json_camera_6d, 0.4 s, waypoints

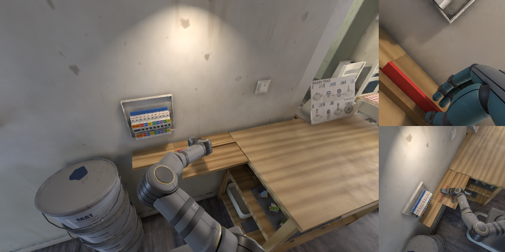R 10 121 879, -8 59 81, -27 -79 55, 17, tips 13 25 104, 18 54 105, 4 54 105. Base. Head -17 38. Camera 1526, 0 -78 -62
{"arm": {"position": [0.010, 0.121, 0.879], "rotation": [-0.959, 0.176, -0.221, -0.271, -0.791, 0.548], "gripper": 0.017, "thumb": [0.013, 0.025, 0.104], "index": [0.018, 0.054, 0.105], "middle": [0.004, 0.054, 0.105]}, "base": [0.000, 0.000, 0.000], "head": [-0.297, 0.672]}

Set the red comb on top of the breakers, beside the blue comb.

{"arm": {"position": [0.011, 0.123, 0.882], "rotation": [-0.960, 0.175, -0.220, -0.270, -0.792, 0.548], "gripper": 0.011, "thumb": [0.013, 0.028, 0.104], "index": [0.018, 0.050, 0.105], "middle": [0.004, 0.050, 0.105]}, "base": [0.000, 0.000, 0.000], "head": [-0.294, 0.671]}
